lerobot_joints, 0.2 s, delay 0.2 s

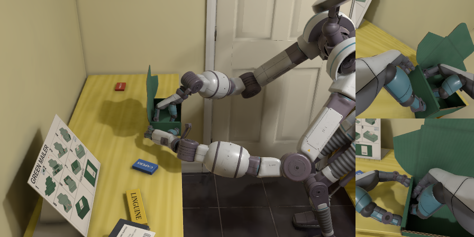R joints 75 11 -40 86 20 -74 60, 891 71 836, 8 41 -91, 98 -19 0, 20, tips 21 38 153, 29 78 154, 6 78 154. L joints 65 26 -23 74 97 -46 13, 895 114 847, -3 -95 -30, -100 4 -4, 101, tips 21 3 153, 30 -119 154, 6 -119 155. Torso joints 391. Base. Camera 835 1729 1902, 0 -85 -52, -100 1 -1
{"right_j1.pos": 75.3, "right_j2.pos": 10.7, "right_j3.pos": -39.6, "right_j4.pos": 85.8, "right_j5.pos": 20.2, "right_j6.pos": -74.0, "right_j7.pos": 60.4, "right_grip.pos": 17, "right_thumb_x.pos": 20.9, "right_thumb_y.pos": 37.6, "right_thumb_z.pos": 152.9, "right_index_x.pos": 29.4, "right_index_y.pos": 78.3, "right_index_z.pos": 154.1, "right_middle_x.pos": 5.8, "right_middle_y.pos": 78.3, "right_middle_z.pos": 154.4, "left_j1.pos": 64.6, "left_j2.pos": 26.1, "left_j3.pos": -22.6, "left_j4.pos": 73.7, "left_j5.pos": 97.3, "left_j6.pos": -46.4, "left_j7.pos": 13.1, "left_grip.pos": 85, "left_thumb_x.pos": 20.7, "left_thumb_y.pos": 2.8, "left_thumb_z.pos": 153.1, "left_index_x.pos": 29.5, "left_index_y.pos": -119.0, "left_index_z.pos": 153.9, "left_middle_x.pos": 5.6, "left_middle_y.pos": -118.5, "left_middle_z.pos": 154.8, "t1.pos": 391.4, "forward.pos": 0.0, "left.pos": 0.0, "turn_left.pos": 0.0}

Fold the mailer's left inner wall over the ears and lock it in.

{"right_j1.pos": 80.7, "right_j2.pos": 5.6, "right_j3.pos": -39.6, "right_j4.pos": 72.2, "right_j5.pos": 21.8, "right_j6.pos": -67.2, "right_j7.pos": 55.9, "right_grip.pos": 16, "right_thumb_x.pos": 22.2, "right_thumb_y.pos": 37.4, "right_thumb_z.pos": 154.0, "right_index_x.pos": 32.4, "right_index_y.pos": 76.9, "right_index_z.pos": 155.1, "right_middle_x.pos": 5.8, "right_middle_y.pos": 78.3, "right_middle_z.pos": 154.4, "left_j1.pos": 72.1, "left_j2.pos": 22.7, "left_j3.pos": -22.6, "left_j4.pos": 60.2, "left_j5.pos": 100.4, "left_j6.pos": -49.7, "left_j7.pos": 5.8, "left_grip.pos": 83, "left_thumb_x.pos": 24.2, "left_thumb_y.pos": 1.8, "left_thumb_z.pos": 153.7, "left_index_x.pos": 32.3, "left_index_y.pos": -117.0, "left_index_z.pos": 154.8, "left_middle_x.pos": 5.6, "left_middle_y.pos": -118.6, "left_middle_z.pos": 154.8, "t1.pos": 390.3, "forward.pos": 0.0, "left.pos": 0.0, "turn_left.pos": 0.0}
